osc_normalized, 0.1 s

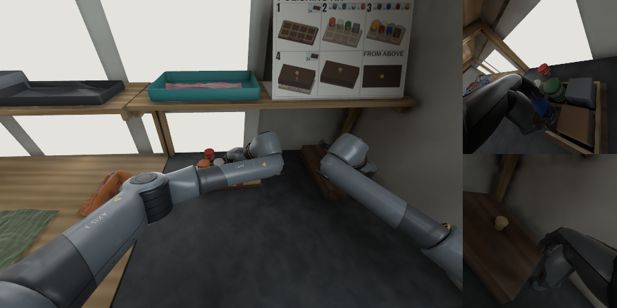R 595 -406 103, 5 -11 -99, 36 -93 12, 62, tips 16 7 124, 27 86 125, 6 86 124, -13 40 67. L 663 8 77, 6 8 -99, -57 -82 -10, 43, tips 17 -17 124, 26 -75 125, 6 -77 124, -13 -42 57. Base. Head 3 38. Camera 137 4 565, 79 4 -62, 5 -100 0

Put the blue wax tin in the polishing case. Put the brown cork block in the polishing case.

[0.000, 0.000, 0.000, 0.000, 0.000, 0.000, -0.30, 0.000, 0.000, 0.000, 0.000, 0.000, 0.000, 0.000, 0.000, 0.000, 0.000, 0.000, 0.000, 0.001, 0.001, -0.013, 0.000, 0.000, 0.000, 0.43, 0.000, 0.000, 0.000, 0.000, 0.000, 0.000, 0.000, 0.000, 0.000, 0.000, 0.000, 0.000, 0.000, 0.000, 0.000, 0.000, 0.000]
